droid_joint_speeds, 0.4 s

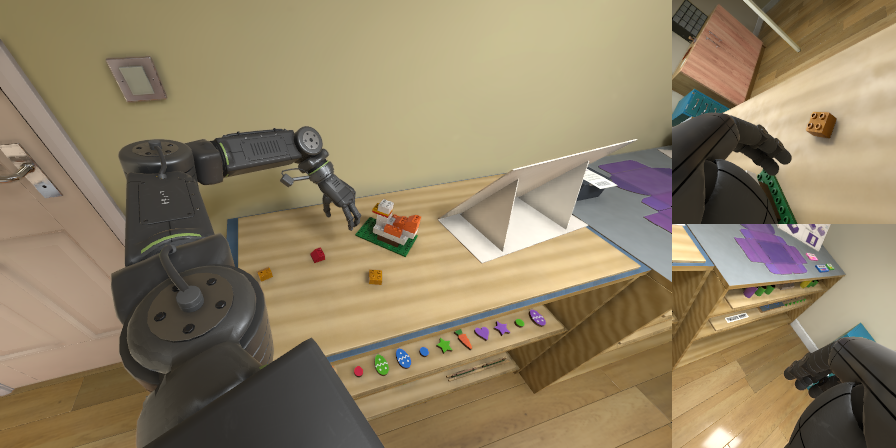R joints -10 123 19 108 104 -53 32, 503 -349 337, 0 0 -100, 100 0 0, 81, tips 13 -10 103, 18 89 104, 3 90 105, -11 90 102, -24 88 86. L joints 86 93 -96 87 130 -70 -92, 404 482 124, 11 0 -99, -30 95 -4, 63, tips 13 -1 104, 20 -77 105, 6 -77 105, -9 -34 56, -18 -33 50. Torso joints 673. Base. Head 55 42. Camera 100 69 570, 43 61 -67, 82 -58 0

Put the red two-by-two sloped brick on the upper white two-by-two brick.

[-0.01, 0.00, 0.01, 0.00, 0.00, 0.00, 0.00, 0.00, 0.000, 0.000, 0.000, 0.000, 0.000, 0.000, 0.000, 0.000, 0.000, 0.000, 0.000, 0.000, 0.000, 0.000, 0.000, 0.25, 0.11, -0.47, 0.04, -0.06, -0.22, -0.93, 0.22, 0.000, 0.000, 0.000, 0.000, 0.000, 0.000, 0.000, 0.000, 0.000, 0.000, 0.000, 0.000, 0.000, 0.000, 0.000, 0.000, 0.000, 0.000, 0.000, 0.00, 0.00]
